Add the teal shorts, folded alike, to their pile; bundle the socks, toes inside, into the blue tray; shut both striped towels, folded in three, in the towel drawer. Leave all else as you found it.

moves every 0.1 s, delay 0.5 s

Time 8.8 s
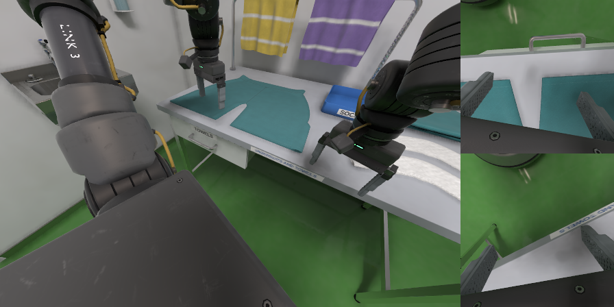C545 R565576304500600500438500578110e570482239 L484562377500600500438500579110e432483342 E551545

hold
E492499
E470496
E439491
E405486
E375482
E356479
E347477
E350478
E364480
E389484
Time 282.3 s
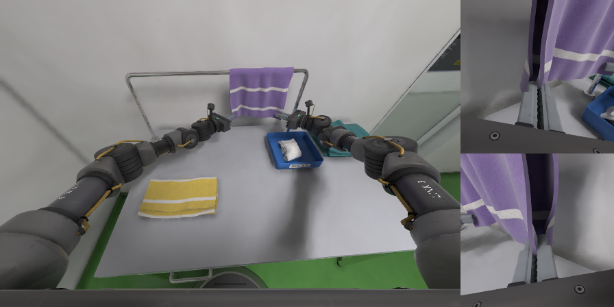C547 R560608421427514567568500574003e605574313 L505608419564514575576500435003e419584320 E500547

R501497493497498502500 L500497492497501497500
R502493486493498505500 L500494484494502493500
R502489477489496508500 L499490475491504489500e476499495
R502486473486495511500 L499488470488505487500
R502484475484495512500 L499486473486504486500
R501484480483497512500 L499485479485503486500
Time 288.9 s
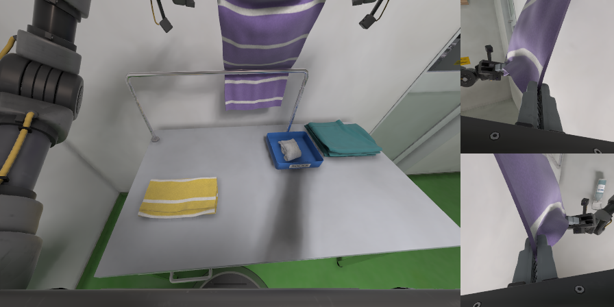C547 R555493392406514531475532409003e608508304 L495493388589514543463468587003e410526322 E500547

hold
hold
hold
hold
hold
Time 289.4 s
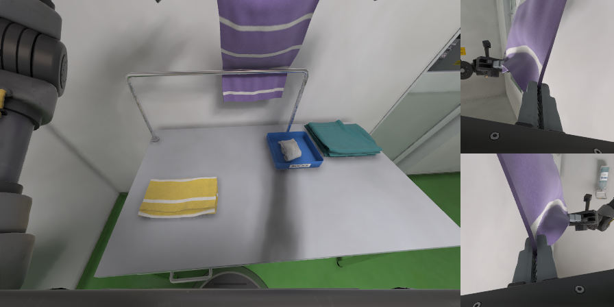C547 R554482393406514532473526407003e599502306 L494483389589513543461474589003e414516320 E500547

L500500500
hold
B499500500
B490500500
B476500500
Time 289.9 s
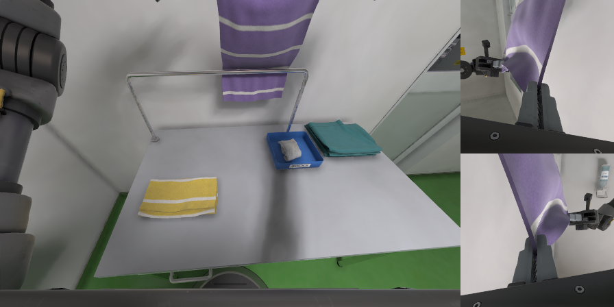C547 R554482393406514532472526407003e599502306 L493482389589513543461474588003e414516320 E500547

L500498495500500500500 B461500499
L500494489 B450500499
B443500499
B442500499
B447500499
B457500499
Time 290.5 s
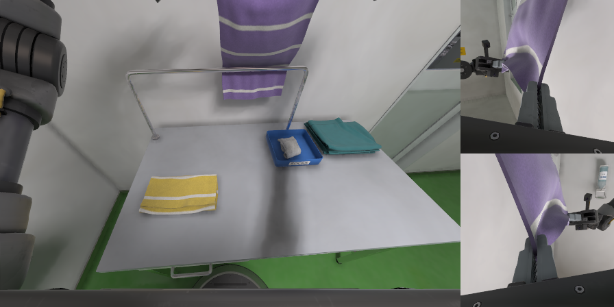C548 R554484393406514532473525407003e599502305 L494484390589514543461475589003e414516319 E500547

B471500500
hold
hold
hold
R500500501
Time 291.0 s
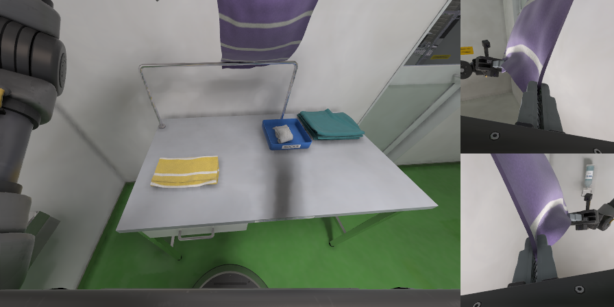C547 R554481393406514532472527408003e599503308 L494481389589513543461474588003e414516322 E500547

hold
hold
hold
hold
hold
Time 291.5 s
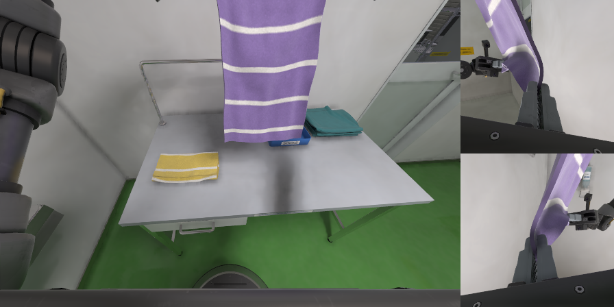C547 R554483393406514532473526407003e598502305 L494483390589514543461475589003e414516320 E500547

hold
hold
hold
hold
hold
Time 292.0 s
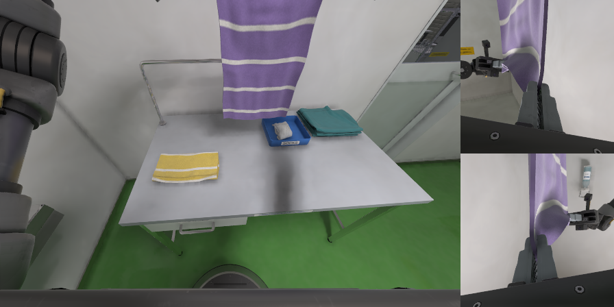C547 R554482393406514532472526407003e598502306 L494483389589514543461474588003e414516320 E500547

R500504500 L500504500
R500508500499500500500 L500508500499500500500
R500513501498500501500 L499513501498500499500
R499516502 L500516502498500499500
R499518503498500501500 L499518503498500499500
